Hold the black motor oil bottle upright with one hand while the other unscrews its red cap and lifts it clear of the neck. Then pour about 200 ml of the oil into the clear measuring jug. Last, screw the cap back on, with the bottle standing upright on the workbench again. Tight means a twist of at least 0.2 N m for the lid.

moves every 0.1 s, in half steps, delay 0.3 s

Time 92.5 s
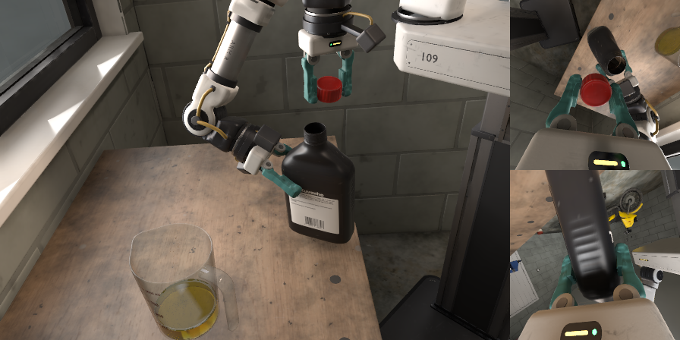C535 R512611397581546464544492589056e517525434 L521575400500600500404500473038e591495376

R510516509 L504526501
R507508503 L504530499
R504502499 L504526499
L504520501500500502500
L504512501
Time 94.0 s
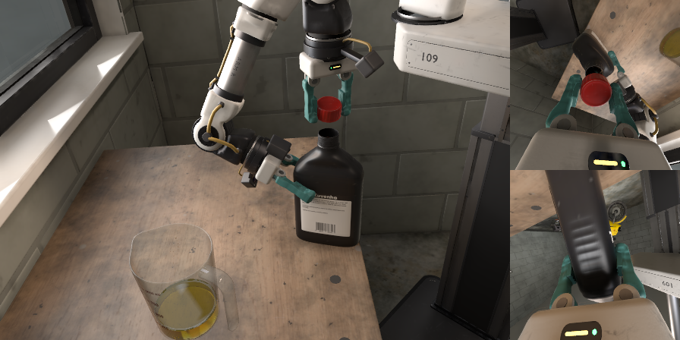C535 R516618401584547473531500595056e517530432 L521583400500600500404500473038e589498375

L504542501
L504540501
L504534499
L506530499
L506528501502504498500
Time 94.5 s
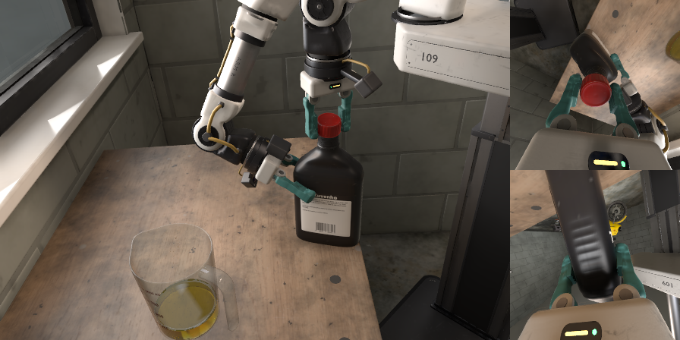C535 R516618401584547473531500595056e517530432 L521592400500600500404500473038e586501375

L504528499502522498500
L504528499502546498500
L506526499500576498500
L504522497500596500500
L506518499500606500490
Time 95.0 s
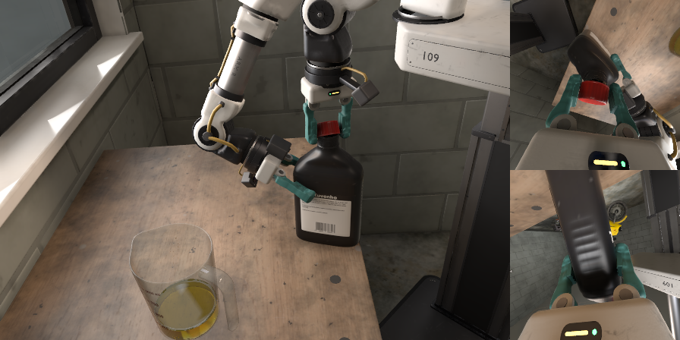C535 R516618401584547472531500595056e517530433 L521594401499600500402499482038e585502375

L504516497500610500490
L504514497500610500490
L502516498500610500500
L500516498500608500500
L498514498502612500500
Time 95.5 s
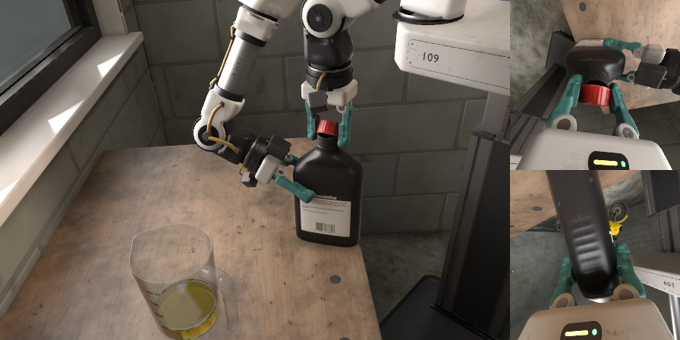C535 R516618401584547472532499595056e517530433 L522595401500600500423500564036e584507370

L495516497502610500500
L498514498502608500500
L498514500502608500500
L496516503504610497500
R519498495 L499516504504610497500
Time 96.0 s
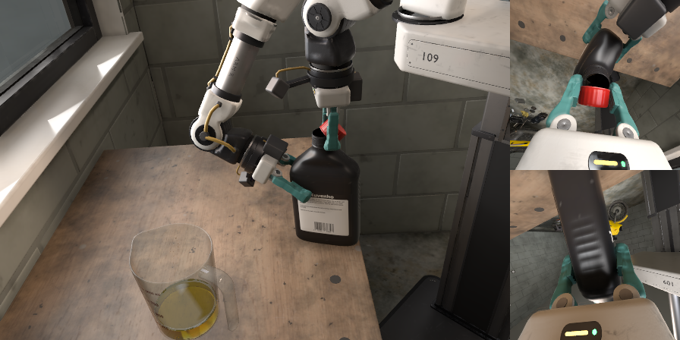C535 R515618402584547472532499595056e517531433 L522595400499600498510502600036e585511365

L499516504502612498500
L499518506502610498500
L500518510501610496500
L504516512501610496500
L506514511501612496500
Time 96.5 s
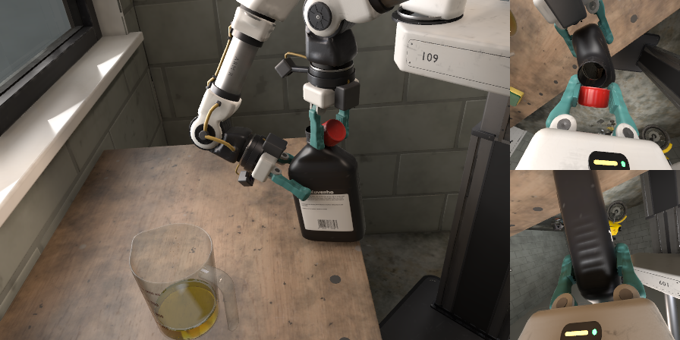C535 R515618403584546472531502595056e516531434 L522594399498600498588503548036e585515360

L507510515501612496500
L509508517501612496500
L509508517501614496500
R501492496508500499490 L508506509500608498500
R501492496508502499490 L507502507500594500500
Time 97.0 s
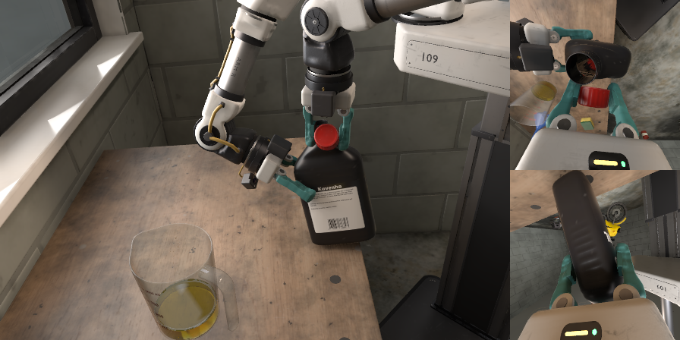C535 R516619402584546471530505595056e516530434 L521596399498600500590501456035e585521358

R501494496508502497490 L505500505498578500500
R502496498506502497500 L505500503498558500500
R500498498 L505500505500540500500
L507500503500522500500
hold
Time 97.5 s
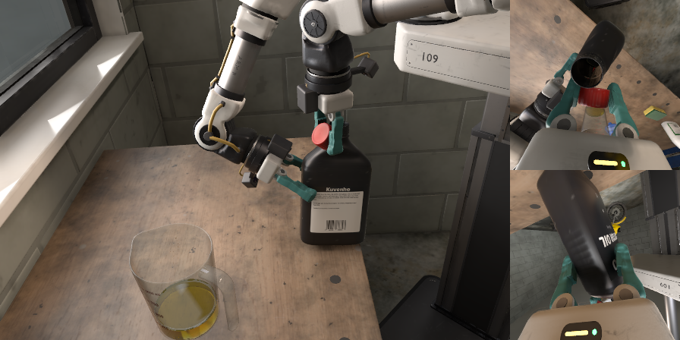C535 R517618402584547473530502595055e517529433 L521596400499600500527500404035e584525357

hold
L507502503500524498500
L507502503500542498500
L507502503500534498500
hold
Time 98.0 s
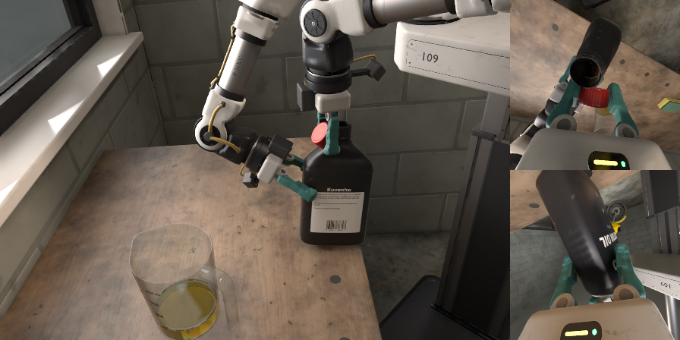C535 R517618401584546472530502595055e517529433 L521596400499600500512500401036e584525356

hold
hold
L508502501500524500500
L508502501500542500500
L508502501498532500500
